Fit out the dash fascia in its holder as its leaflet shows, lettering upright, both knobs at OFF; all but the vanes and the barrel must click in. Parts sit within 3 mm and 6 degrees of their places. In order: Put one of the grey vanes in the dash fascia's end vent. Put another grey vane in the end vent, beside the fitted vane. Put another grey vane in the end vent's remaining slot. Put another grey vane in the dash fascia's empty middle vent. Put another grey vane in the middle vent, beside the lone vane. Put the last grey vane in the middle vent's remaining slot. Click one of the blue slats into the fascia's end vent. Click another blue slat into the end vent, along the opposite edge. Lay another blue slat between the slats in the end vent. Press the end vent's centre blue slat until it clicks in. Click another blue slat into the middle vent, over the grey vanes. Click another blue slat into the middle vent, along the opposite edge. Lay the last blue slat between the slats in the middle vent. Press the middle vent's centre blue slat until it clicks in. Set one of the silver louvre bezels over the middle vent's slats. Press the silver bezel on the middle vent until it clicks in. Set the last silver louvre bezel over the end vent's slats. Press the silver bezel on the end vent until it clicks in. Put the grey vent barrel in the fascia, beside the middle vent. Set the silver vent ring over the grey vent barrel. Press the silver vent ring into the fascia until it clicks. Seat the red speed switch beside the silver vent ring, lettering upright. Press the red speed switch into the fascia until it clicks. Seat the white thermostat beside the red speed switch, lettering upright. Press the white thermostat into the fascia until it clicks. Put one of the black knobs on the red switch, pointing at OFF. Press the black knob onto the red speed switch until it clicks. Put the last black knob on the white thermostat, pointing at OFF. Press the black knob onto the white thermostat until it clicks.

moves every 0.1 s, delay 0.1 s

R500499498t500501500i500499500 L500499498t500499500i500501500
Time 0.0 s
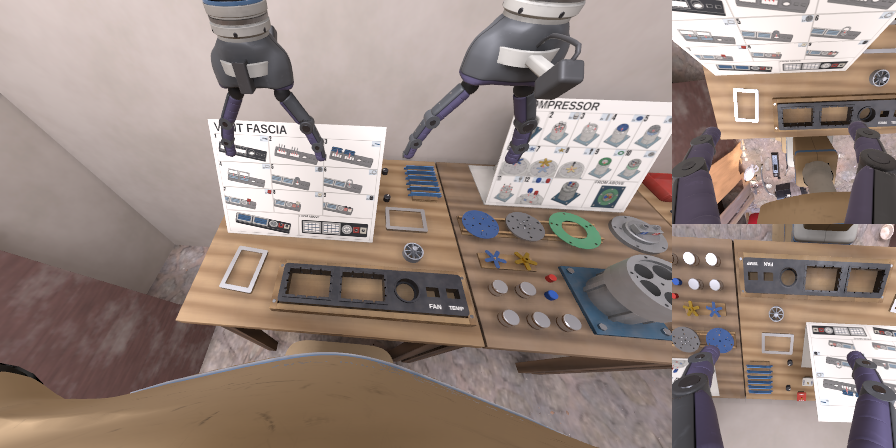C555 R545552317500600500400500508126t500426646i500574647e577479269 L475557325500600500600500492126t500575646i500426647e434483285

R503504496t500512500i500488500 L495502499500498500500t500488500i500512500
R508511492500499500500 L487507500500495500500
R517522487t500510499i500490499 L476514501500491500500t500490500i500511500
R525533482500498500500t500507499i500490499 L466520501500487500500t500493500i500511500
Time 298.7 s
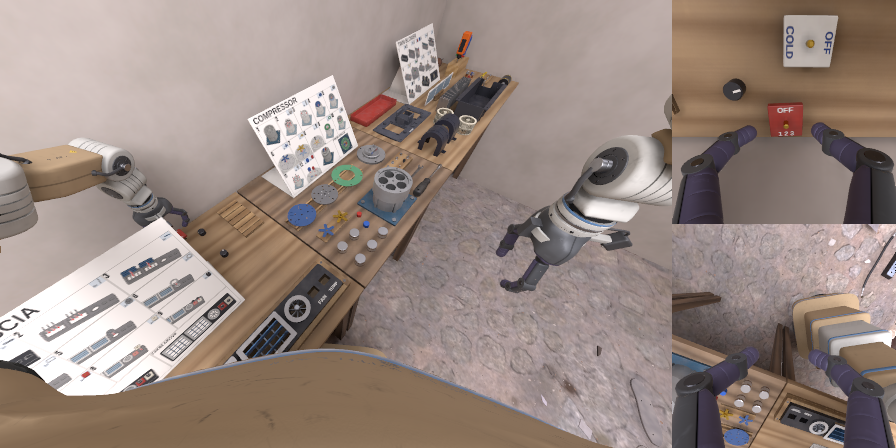C555 R580600295500600500471500404050t500466646i500533646e623511268 L371649349487599509441500420055t500536646i500464646e387552295

L499506498
L497512498
L498514498
L500511498
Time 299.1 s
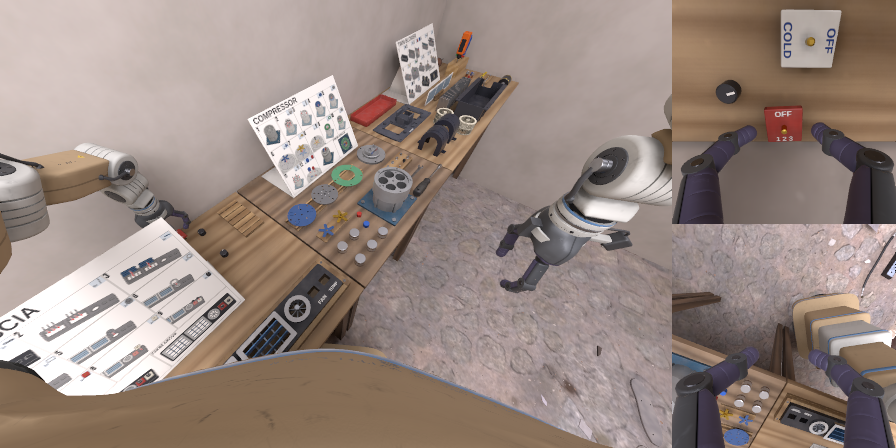C555 R580600295500600500471500404050t500466646i500533646e623511268 L370653349487599509441500419055t500536646i500464646e389554296

L501506498
hold
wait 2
Lt500495500i500505500
hold
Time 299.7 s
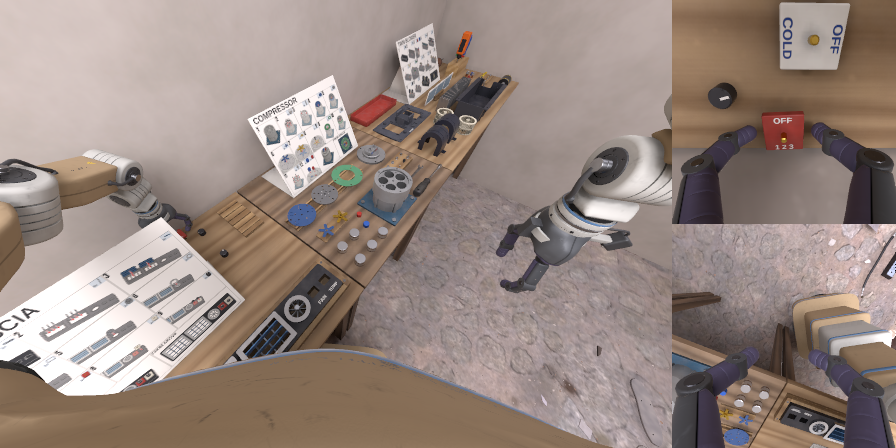C555 R580600295500600500471500404050t500466646i500533646e623511268 L370656349487599509441500420055t500536646i500464646e391557296

Lt500495500i500505500
Lt500495500i500505500
Lt500495500i500505500
Lt500495500i500505500
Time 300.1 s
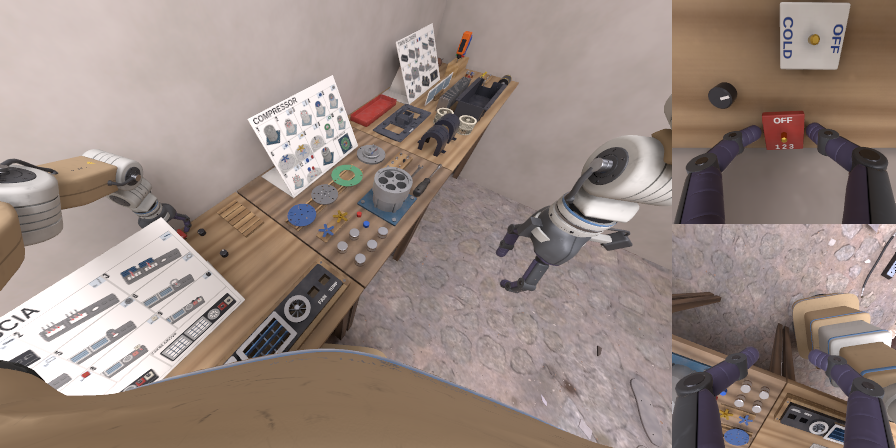C555 R580600295500600500471500404050t500466646i500533646e623511268 L370656349487599509441500420044t500530646i500470647e391557296

Lt500495500i500505500
Lt500499500i500501500
Lt500493498i500510497
Lt500487496i500520494
Lt500483494i500525491
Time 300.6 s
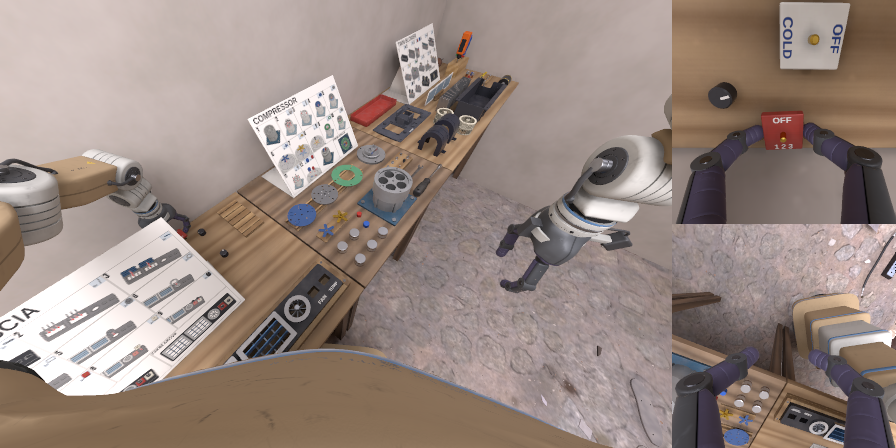C555 R580600295500600500471500404050t500466646i500533646e623511268 L370656349487599509441500420037t500526646i500473647e391557296

hold
L501493498t500483494i500525491
L501484498e494486498
L505472495499500498500
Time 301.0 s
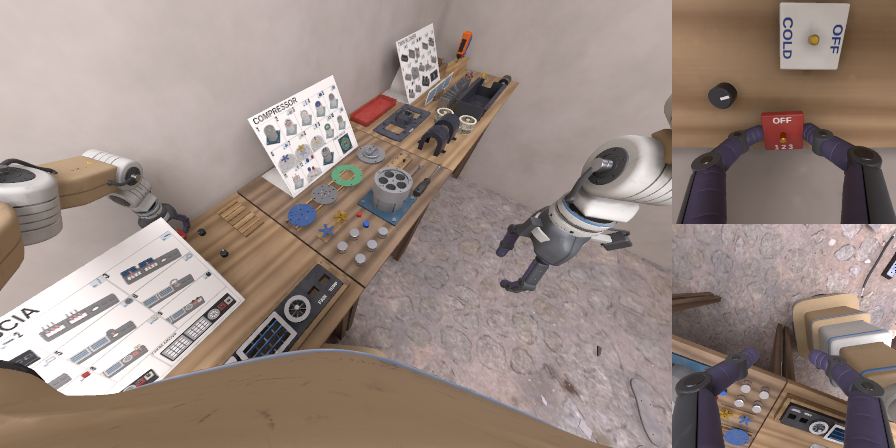C555 R580600295500600500471500404050t500466646i500533646e623511268 L370655349487599509441500420034t500525646i500474646e391557296

L511461490496500495500
L524461488494503492500
L540469491493509491500
L553481497493515493500
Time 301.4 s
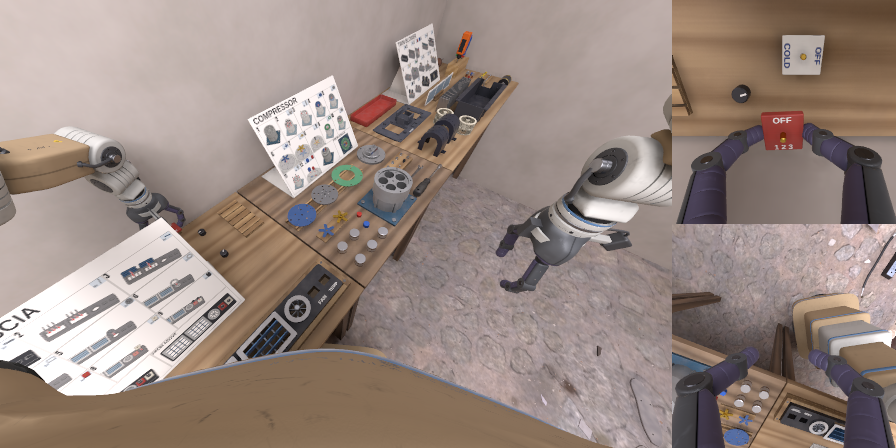C555 R580600295500600500471500404050t500466646i500533646e624512269 L375642346493600506439500421034t500525646i500474646e384546294

L561488506495521496500
L563491511498524498500
L562492513500525499500
L559493508500527500500e533493519
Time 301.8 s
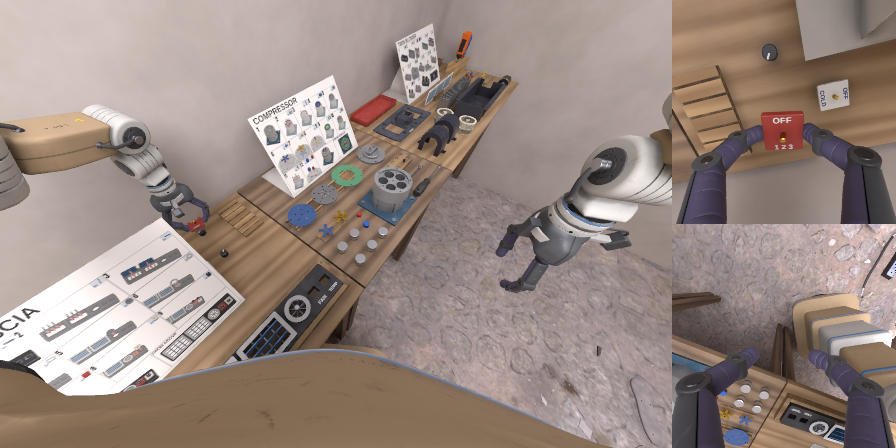C555 R580600295500600500471500404050t500466646i500533646e623512269 L397637348500600500420500439034t500525646i500474646e391543299

L552495500500530500500
L541497491500532500500
L533499484500533499500
L528500480500533499500
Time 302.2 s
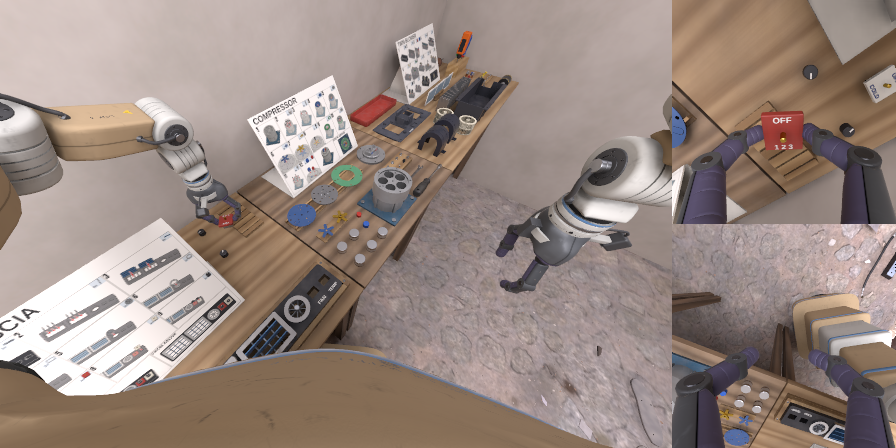C555 R580600295500600500471500404050t500466646i500533646e623512268 L419635349500600500403500477034t500525646i500474646e400540304

L526500479500533499500
L526501479500533500500
L527501479500533500500
L527501479499533500500e513495506
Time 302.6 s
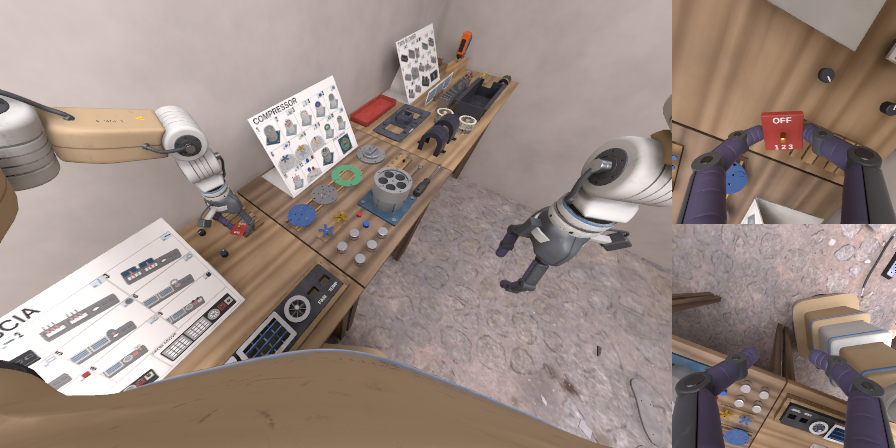C555 R580600295500600500471500404050t500466646i500533646e623512268 L430636341500600501403500525034t500525646i500474646e401539305

L527500479499533500500e515494507
L527500479500533499500e513495505
L527500479500532499500
L528501478500532498500
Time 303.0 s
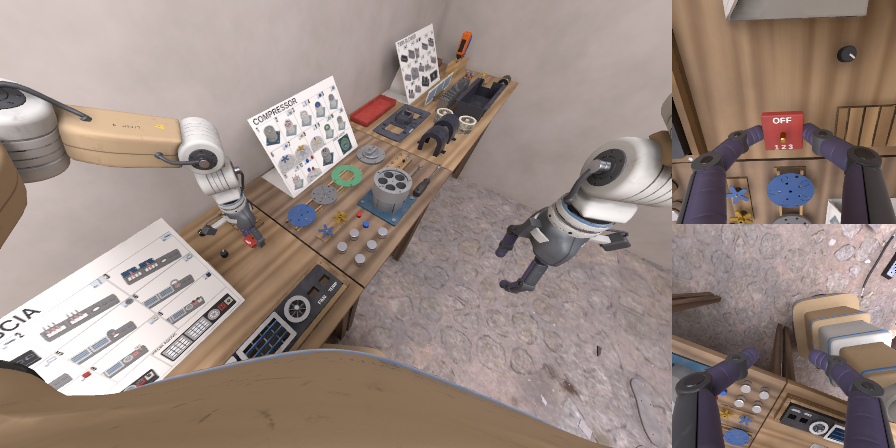C555 R580601295500600500471500404050t500466646i500533646e623512269 L442637333500600500426500567034t500525646i500474646e405537306

L530500476500533497500
L531500475500533496500
L532500475500533495500
L532500474499533495500
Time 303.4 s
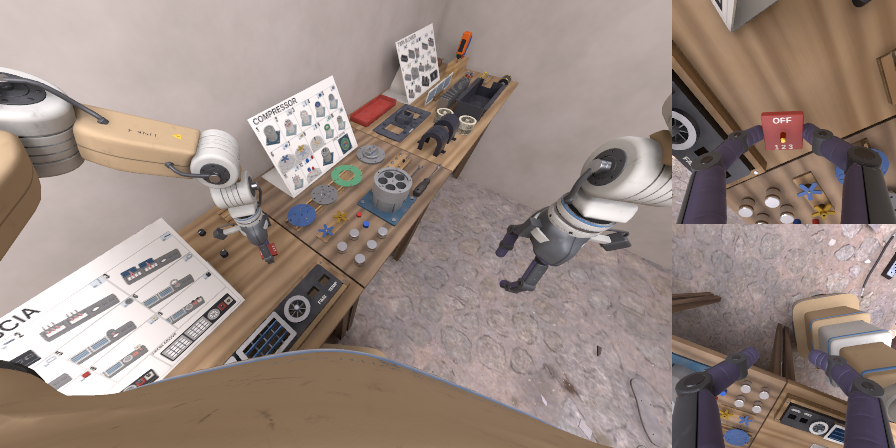C555 R580600295500600500471500404050t500466646i500533646e623512269 L454638324503600500465501594034t500525646i500474646e410536308

L532500474499533496500
L532500474500533496500e524498505
L532500475500532495500
L532500475500533495500
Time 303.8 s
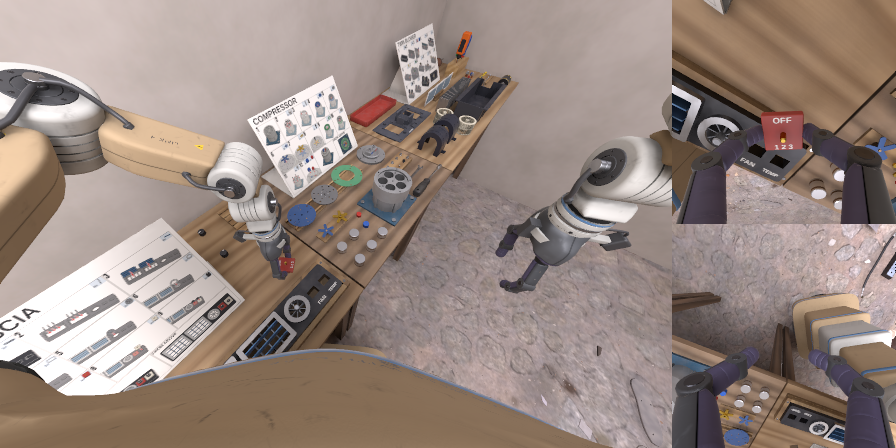C555 R580600295500600500471500404050t500466646i500533646e623512269 L468638313508600496512503599034t500525646i500474646e419536310

L531500476500532495500
L527504479500527496500
L521511483500521497500
L512516489500513498500
